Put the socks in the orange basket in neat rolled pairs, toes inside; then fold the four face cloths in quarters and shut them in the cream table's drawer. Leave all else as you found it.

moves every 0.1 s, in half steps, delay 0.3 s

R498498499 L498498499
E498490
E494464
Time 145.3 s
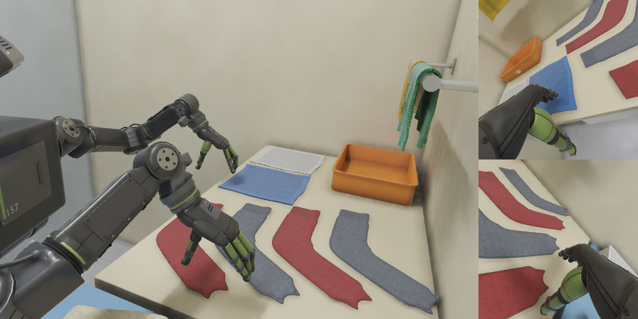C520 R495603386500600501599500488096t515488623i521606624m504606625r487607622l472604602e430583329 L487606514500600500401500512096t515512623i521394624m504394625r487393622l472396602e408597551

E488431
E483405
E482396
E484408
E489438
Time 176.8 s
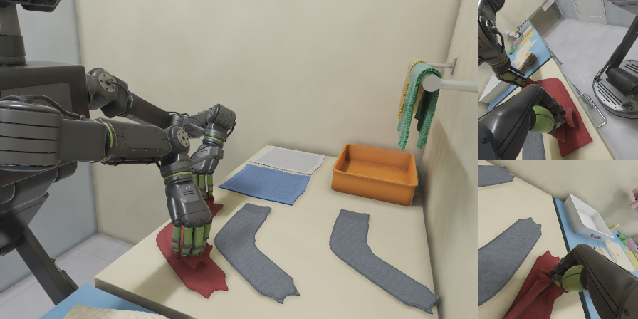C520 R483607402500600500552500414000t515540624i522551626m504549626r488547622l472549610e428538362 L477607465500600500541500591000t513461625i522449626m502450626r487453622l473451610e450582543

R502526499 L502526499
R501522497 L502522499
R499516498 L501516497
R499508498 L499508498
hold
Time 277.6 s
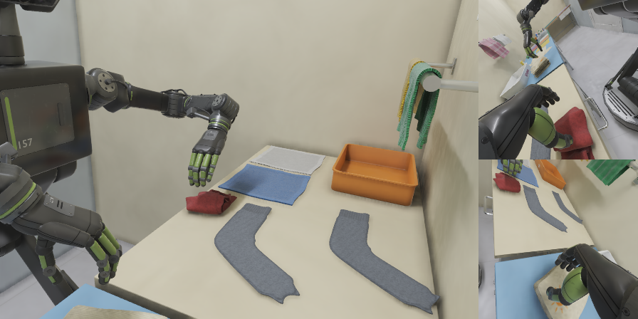C520 R444589358500600500593500537048t515515624i521578626m504578625r487579621l473581609e354534316 L479597472497599489532512594075t515498624i521408625m504408625r487408621l473406608e446563557

L491494482522500491500
L490496480522500491500
L492496480522500491500e534502462
L495496487515500494500e524494475
hold
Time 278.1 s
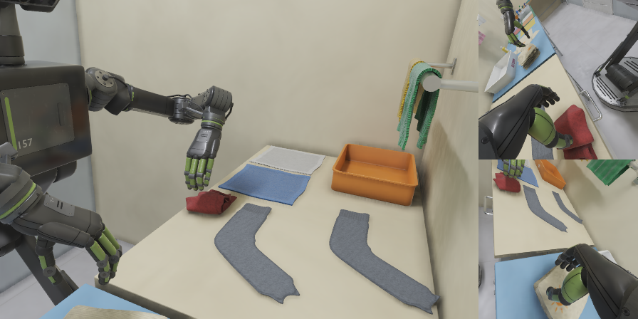C520 R444589358500600500593500537048t515515624i521578626m504578625r487579621l473581609e354534316 L478596468504599511532488594075t515498624i521408625m504408625r487408621l473406608e454567549

hold
hold
L502502506500500500500t500506500i500494500m500494500r500494500l500496498
L508504510502498499500t500511500i500488500m500489500r500489500l500491496
L516510513504496499500m500490500r500490500
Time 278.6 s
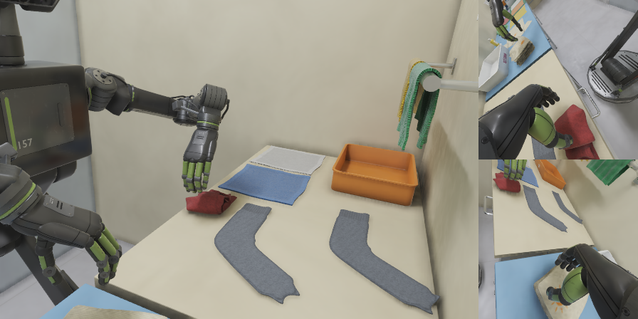C520 R444589358500600500593500537048t515515624i521578626m504578625r487579621l473581609e354534316 L477596467507598520531479593075t515498624i521408625m504408625r487408621l473406608e458567543

L520516518506496500500
L520520518506496500500t500501500
L517520515506496498500t500501500
L510522509506496498500
L501524504504496499500
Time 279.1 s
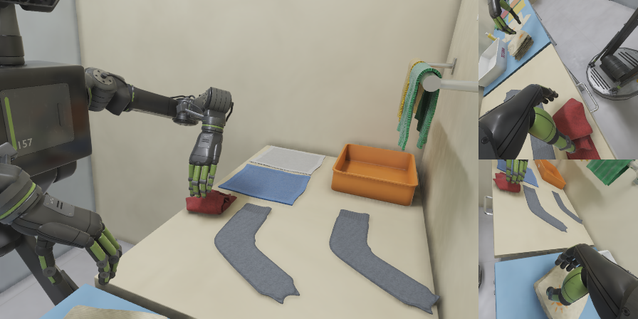C520 R444589358500600500593500537048t515515624i521578626m504578625r487579621l473581609e354534316 L482599470507597524529475592096t515509624i521397625m504397625r487396622l472398603e458567544

L498528501
L498530501501500497500
L500532500
L497530499502500499500
L497524499
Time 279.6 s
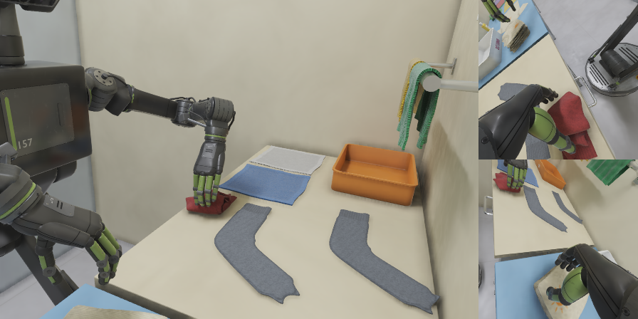C520 R444589358500600500593500537048t515515624i521578626m504578625r487579621l473581609e354534316 L483607471508596527526472592096t515510624i521397625m504397625r487396622l472398603e457568545

L498516501
hold
L498500501
hold
hold
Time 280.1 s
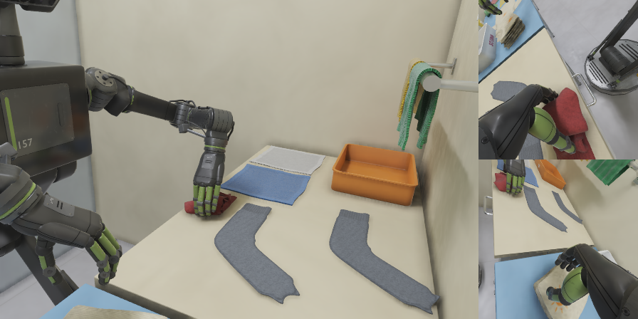C520 R444589358500600500593500537048t515515624i521578626m504578625r487579621l473581609e354534316 L483613471508596528526471592096t515510624i521396625m504397625r487396622l472398603e456570545

L500500504502502499500t500493501i500507501m500506500r500506500l500502501
L500500506502504499500t500487501i500513501m500512500r500512500l500507504
L500500504502504499500t500488500i500512500m500512500r500512500
L500500504t500491499i500509499m500512500r500512500l500506503
L500500504500502500500t500490500i500510500m500512500r500512500l500508503
L500500504500502500500t500487500i500512500m500512500r500512500l500509502
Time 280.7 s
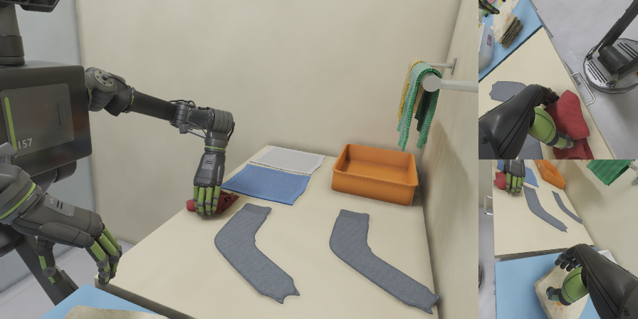C520 R444589358500600500593500537048t515515624i521578626m504578625r487579621l473581609e354534316 L484613472509595529528470591075t515498625i521409626m504407625r487407622l472403606e456570544

L499500503502502499500t500488500i500512500m500512500r500512500l500512501
L499500503502502499500t500490500i500512500m500512500r500512500l500512500
L499500503t500491500i500505500m500505500r500505500l500512500
L500500504500502500500t500496500i500506500m500505500r500505500l500505500
L500500504502504499500t500497500l500505500
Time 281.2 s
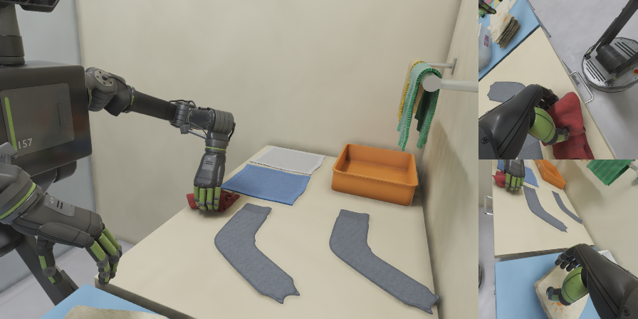C520 R444589358500600500593500537048t515515624i521578626m504578625r487579621l473581609e354534316 L484614473510595530529469590044t515483625i521424626m504425625r487424622l472418609e456570544

L500500504t500498499i500502499m500501499r500506500l500507500
L500500504t500491498i500505499m500503499r500506500l500508500
L500502504500502500500t501486497i500507498m500504499l500506500
L500500504t501486497i500507498
L500500504502502499500i500505499m500503500r500502500
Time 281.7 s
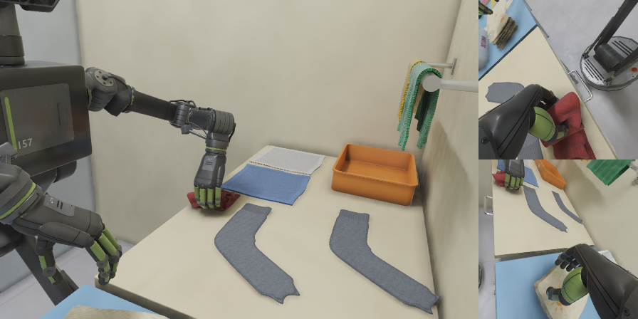C520 R444589358500600500593500537048t515515624i521578626m504578625r487579621l473581609e354534316 L484614474511595531531468589030t515476624i521432625m504431625r487434622l472432609e456570545

L500500504502502499500t500495499i500503500r500502500l500502500
L499502503502504499500t500498500i500502500m500501500r500503500
L500502504t500499500i500502500l500502500
Lt500499500m500501500r500502500
L500502504502502499500t500500501i500501500r500502500
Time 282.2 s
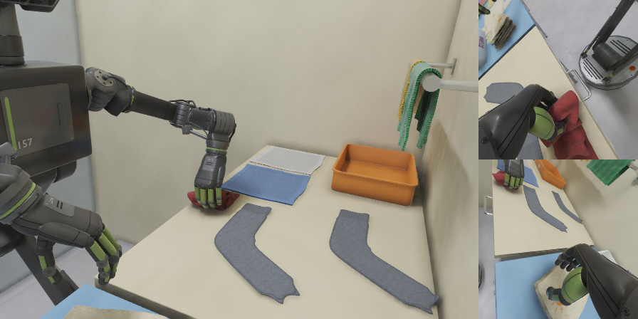C520 R444589358500600500593500537048t515515624i521578626m504578625r487579621l473581609e354534316 L485615474512594531533467588020t515470623i521435625m504435625r487437622l472436609e456570544

L500502504l500501500
Lt500499500
L500502504500502500500r500502500l501502500
hold
hold
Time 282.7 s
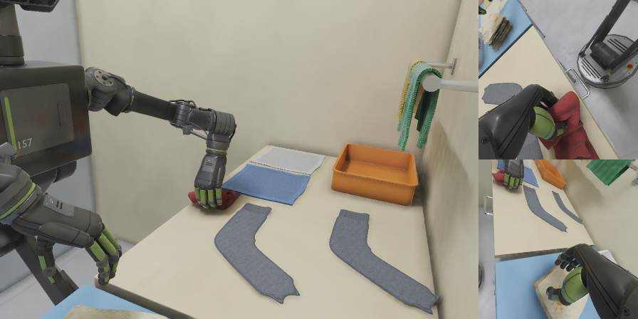C520 R444589358500600500593500537048t515515624i521578626m504578625r487579621l473581609e354534316 L485615475512594532535466587022t515472625i521436625m504435625r487439622l472438609e456570544

Lt500499500
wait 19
L498498501498500501500
L499494498494500502500
L498490494491500504500
L494484491485502506500
L493478488479502506500
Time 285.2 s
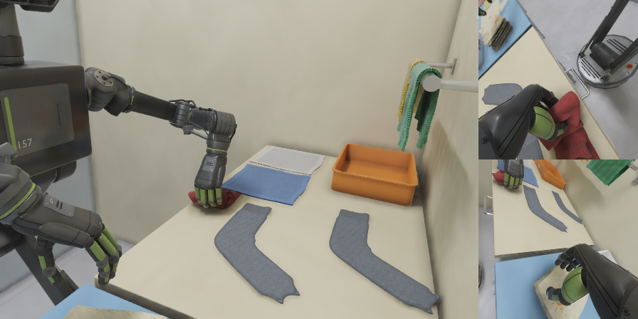C520 R444589358500600500593500537048t515515624i521578626m504578625r487579621l473581609e354534316 L485615475512595530536468588023t516473625i521436625m504436625r487441622l473439609e456570545

L494478485474502510500
L493482481472502511500
L492486480470502512500
L490488480469502515500
L490488480469502515500
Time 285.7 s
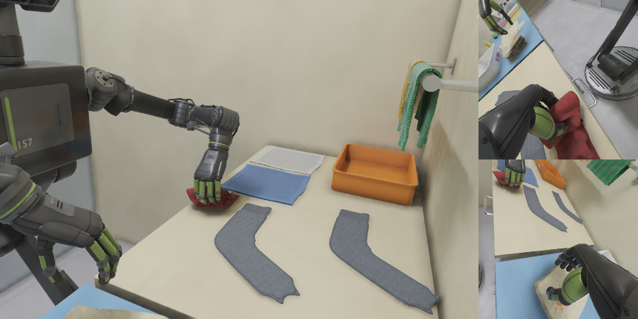C520 R444589358500600500593500537048t515515624i521578626m504578625r487579621l473581609e354534316 L484610470505599511539488591023t516473625i521436625m504435625r487441622l473439609e454570547

L492490480470500512500
L492492480470500512500
L491494482471502514500
L492496486469502515500
L494498490468500513500
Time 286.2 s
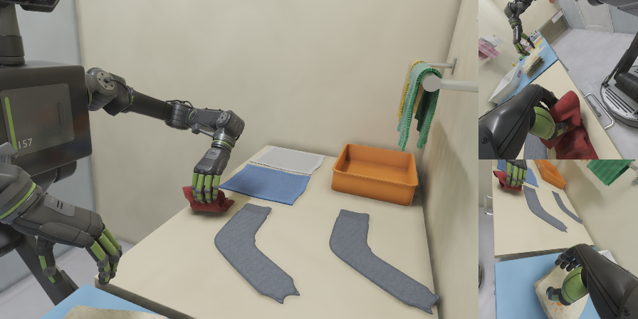C520 R444589358500600500593500537048t515515624i521578626m504578625r487579621l473581609e354534316 L481608464493598483539518590023t516473625i521436625m504435625r487441622l473439609e450572549

L495498493470500512500e486516503
L496498495470500512500
L497498497471500514500
L497500497471500514500
L497500497470502512500
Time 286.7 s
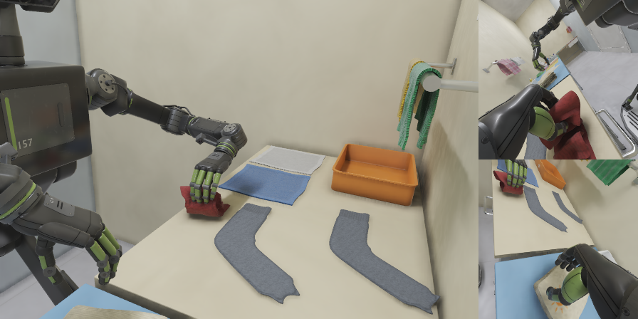C520 R444589358500600500593500537048t515515624i521578626m504578625r487579621l473581609e354534316 L480607460482588457536547581023t516473625i521436625m504435625r487441622l473439609e447578549

L497500499470502512500
L497500499473500513500
L498502501477500512500
L498500501481500507500
L498500501487500505500
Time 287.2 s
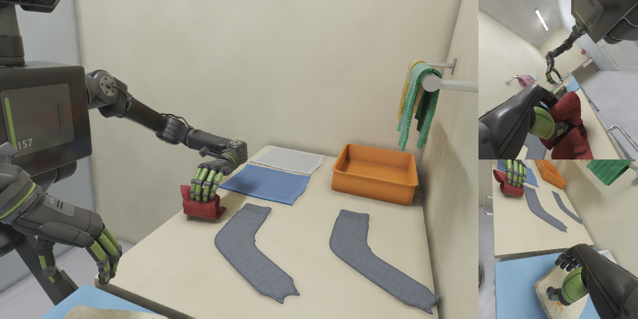C520 R444589358500600500593500537048t515515624i521578626m504578625r487579621l473581609e354534316 L479607458472571435529571565023t516473625i521436625m504435625r487441622l473439609e443586546

L498498501493500503500
hold
hold
hold
hold
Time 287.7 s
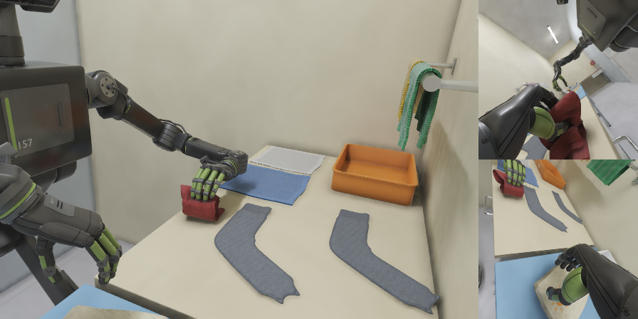C520 R444589358500600500593500537048t515515624i521578626m504578625r487579621l473581609e354534316 L479607458469562428525578557023t516473625i521436625m504435625r487441622l473439609e441590544

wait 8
L499502503
L500506504
L500508506
L500508506
L502510506502500499500
L503510507
L501508508e504494500
